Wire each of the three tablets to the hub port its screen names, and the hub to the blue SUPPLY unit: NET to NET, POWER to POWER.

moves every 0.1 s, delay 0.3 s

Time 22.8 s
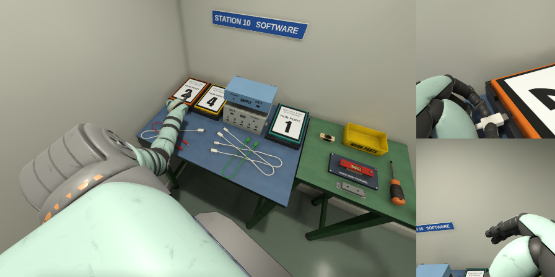C553 R605514279437554556564495576081t513490603i518589604m503590605e620537177 L455657427525577558590504456003t515473590i517452592m505462552e456615318 E543552

L501498501
hold
Lm500500501
hold
hold
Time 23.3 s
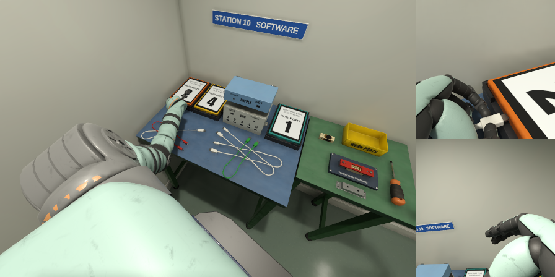C553 R605514279437554556564495576081t513490603i518589604m503590605e621537177 L455657428527578557590501456003t515473590i517452592m505462552e456614319 E543552

hold
Lt502490496i501510494
Lt502492497i501508495
L500499500t502489495i500511493
L501499501500499500500t503483491i501516488
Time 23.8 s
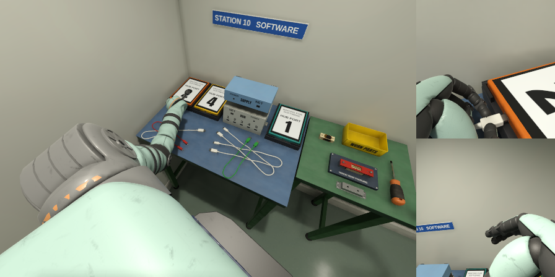C553 R605514279437554556564495576081t513490603i518589604m503590605e621537177 L455657428527578557590501456003t514473590i517452592m505462553e457614319 E543552

L502498502t504479487i501519485
L502498503500499500500t505477485i501521482
L502499504t505475482i504523479
Lt506473481i506524478
hold
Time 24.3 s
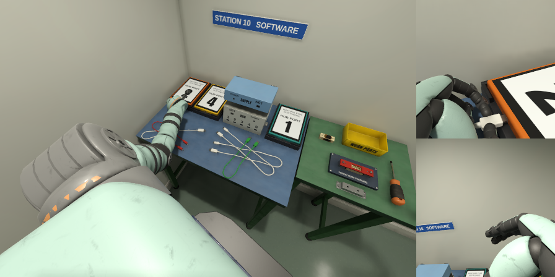C553 R605514279437554556564495576081t513490603i518589604m503590605e621537177 L456657429527578557590501457003t514472590i517452592m505462553e457613320 E543552

hold
L501500501t506477484i505522482
L500500500t503489495i502511494
Lt500501500i501500500
L500499500i500499500
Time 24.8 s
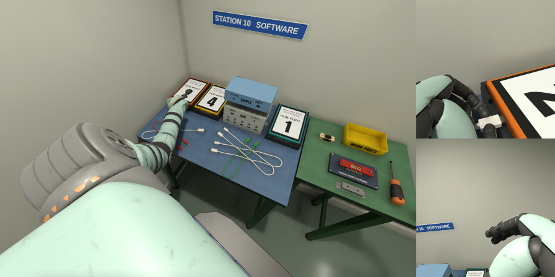C553 R605514279437554556564495576081t513490603i518589604m503590605e621537178 L456657429526578557590501457003t513472590i515452592m505462553e458613321 E543552

Lt500502500i500498500
L499499499t500503500i499498500
L497498495500501500500t500505500i499495499
L496498492499503500500t500503500m500501504
L495499491498503500500t501501500m500502506
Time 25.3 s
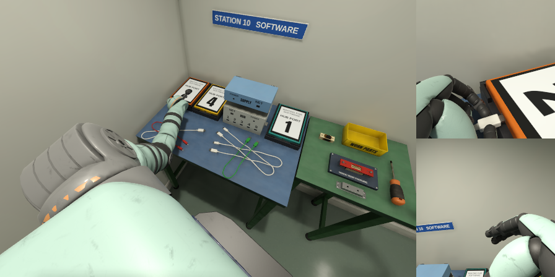C553 R605514279437554556564495576081t513490603i518589604m503590605e620537177 L456657429526578557590501457005t513474590i516450592m505462553e457613320 E543552

L495498491499503500500m500501506
L496500494t501499500m500500505
Lm500499504
L499500500
hold
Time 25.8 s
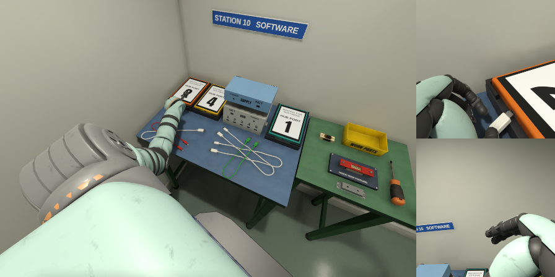C553 R605514279437554556564495576081t513490603i518589604m503590605e620537177 L454657425529579555588500453010t514477590i515445591m505464558e455615316 E543552

hold
hold
L502504497t500495500i500504500
L505509497
L504506498i500505500
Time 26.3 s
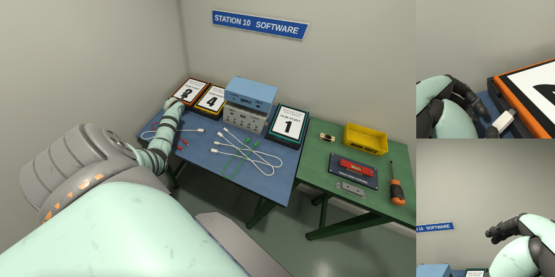C553 R605514279437554556564495576081t513490603i518589604m503590605e620537177 L453658425529579555588500453010t514476590i515445591m505463562e454615316 E543552

L501501499499500500500i500505500
Li500505500
Lt500499500i500505500
L499497500t500497500i500501500
L499495500t501498499i501503499
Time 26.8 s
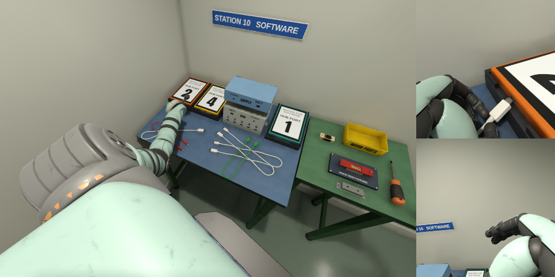C553 R605514279437554556564495576081t513490603i518589604m503590605e620537177 L455661424529579554588500453001t514471590i515452592m506463562e455616316 E543552

L498494500t501493496i502508495m500500498
L498495500t502488493i503513492m500500497
L498495500t502487493i503514491e495500501
L498494500t502486492i503515489m500500497
L498494500i504516489
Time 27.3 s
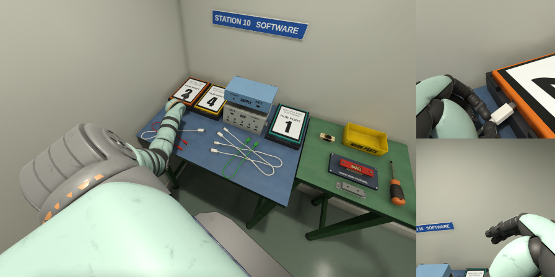C553 R605514279437554556564495576081t513490603i518589604m503590605e621537177 L454659425529579554588500453000t515470590i516453592m506463560e455616316 E543552

L498495500t502487493i503514491m500500497
L499497501
L500498502
L501498502t502486492i503514490m500500498
L501498503
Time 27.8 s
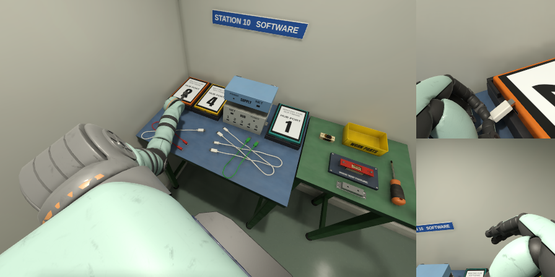C553 R605514279437554556564495576081t513490603i518589604m503590605e620536177 L454657425529579554588500453000t515468589i516455592m506463557e454615316 E543552

L502498503
L502499503i503515490m500499498
L501499503
L501498502
hold
